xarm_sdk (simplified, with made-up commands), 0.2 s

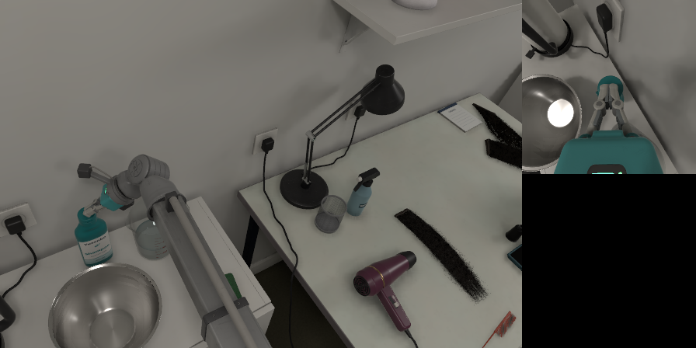R 126 -1007 217, 65 -33 -68, -45 -89 0, 0. Camera 212 -346 1061, -45 -51 -74, -83 54 13
arm.set_servo_cartesian([126.3, -1006.7, 217.5, -179.7, -46.8, -27.0])
arm.set_gripper_position(0)

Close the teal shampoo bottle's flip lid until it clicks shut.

arm.set_servo_cartesian([125.1, -1005.5, 214.8, -179.9, -46.3, -26.8])
arm.set_gripper_position(4)
